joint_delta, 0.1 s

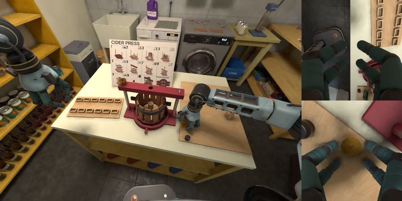R joints 69 56 -89 110 -106 79 -147, 429 -221 865, -1 0 -100, 93 36 0, 44, tips 19 -30 132, 19 30 131, -19 29 131, -19 -29 131. L joints 112 70 -95 112 -77 102 28, 420 300 1105, -1 0 -100, 96 -26 -1, 16, tips 19 16 131, 19 -16 131, -19 -15 131, -19 16 131. Torso joints 727. Base. Head -4 50. Camera 131 -5 1423, 64 -5 -77, -7 -100 0

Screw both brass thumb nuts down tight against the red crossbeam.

R500501500501500500500486t499510499i500491499m500491500r500508500 L500500500500500500500499t500500500i500500500m500501500r500500500 B500500500
